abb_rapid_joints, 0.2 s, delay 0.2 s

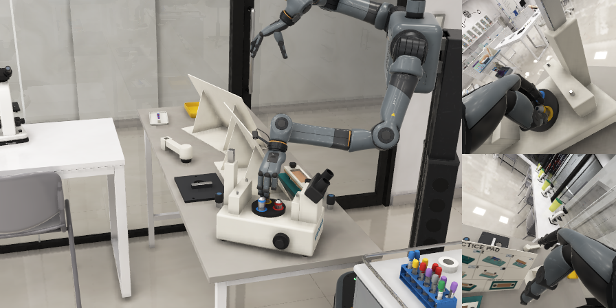R joints 97 38 -66 87 -113 87 -111, 564 68 493, 0 0 -100, 100 0 0, 96, tips 17 -13 122, 29 106 123, 6 107 125, -18 107 121. L joints 6 25 3 87 -11 -87 80, 499 522 149, 1 -2 -100, -12 -99 1, 19, tips 17 -29 123, 25 -64 124, 6 -64 125, -13 -40 66. Torso joints 845. Base. Camera 278 2343 1059, 17 -90 -39, -98 -19 2
T_ROB_R: MoveAbsJ [96.8,38.2,-66.4,87.3,-112.7,86.9,-111.3], vmax, fine, tool0;
T_ROB_R: g_MoveTo 96.0;
T_ROB_R: Set_thumb [16.8,-12.8,121.9];
T_ROB_R: Set_index [29.1,106.0,123.5];
T_ROB_R: Set_middle [5.6,107.0,124.6];
T_ROB_R: Set_ring [-18.0,106.8,121.1];
T_ROB_L: MoveAbsJ [6.0,25.0,3.4,86.9,-11.0,-87.4,80.2], vmax, fine, tool0;
T_ROB_L: g_MoveTo 19.0;
T_ROB_L: Set_thumb [17.0,-28.9,123.5];
T_ROB_L: Set_index [25.1,-64.4,124.3];
T_ROB_L: Set_middle [5.6,-64.3,124.5];
T_ROB_L: Set_ring [-13.1,-39.9,66.5];
Set_torso [844.9];
Set_base [0.0,0.0,0.0];

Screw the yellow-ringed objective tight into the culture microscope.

T_ROB_R: MoveAbsJ [96.9,38.0,-66.4,87.0,-112.7,86.9,-111.4], vmax, fine, tool0;
T_ROB_R: Set_thumb [16.8,-12.7,121.9];
T_ROB_L: MoveAbsJ [-6.8,36.7,2.6,97.3,11.4,-63.8,47.2], vmax, fine, tool0;
T_ROB_L: g_MoveTo 1.3;
T_ROB_L: Set_thumb [18.3,-41.0,120.2];
T_ROB_L: Set_index [25.0,-59.3,123.3];
T_ROB_L: Set_middle [5.6,-58.0,122.2];
T_ROB_L: Set_ring [-13.1,-39.9,61.2];
